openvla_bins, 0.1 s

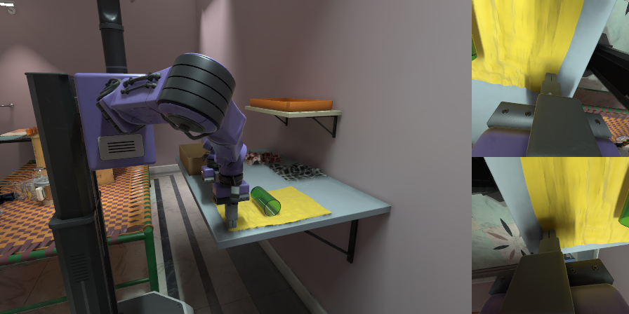R -13 192 739, 1 97 26, 95 -9 31, 1. L -67 150 896, 1 97 26, -95 9 -31, 0. Base. Camera 1191, -1 -97 -26

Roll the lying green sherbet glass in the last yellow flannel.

128 128 128 128 128 128 14 128 128 128 128 128 128 12 128 128 128
